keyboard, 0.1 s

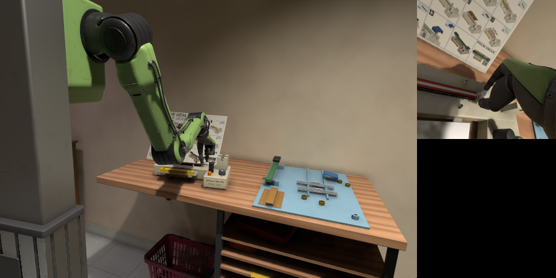R -6 330 1146, 0 100 0, 48 0 88, 12, tips 15 28 124, 15 66 125, 6 44 70, -10 41 64. Base. Camera 1235, 1 20 98, 100 -4 0

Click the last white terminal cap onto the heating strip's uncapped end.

> x1 middle 0 0 1
